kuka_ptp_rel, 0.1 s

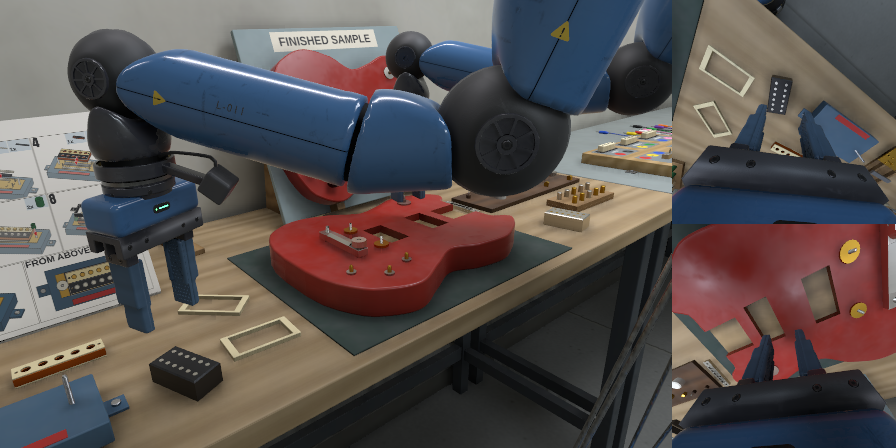R joints -25 16 89 0 -104 49, 488 -25 98, 0 1 -100, 40 92 1, 32. L joints 33 13 93 0 -106 -19, 445 450 103, 0 0 -100, -24 97 0, 48. Torso joints 805. Base. Camera 13 624 340, 67 -66 -35, -71 -70 -5

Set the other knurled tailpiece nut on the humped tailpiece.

R: PTP_REL {A1 3.06, A2 -1.77, A3 2.41, A4 0.06, A5 -0.47, A6 -3.76}
L: PTP_REL {A1 0.01, A2 -0.06, A3 0.12, A4 0.00, A5 -0.04, A6 -0.01}
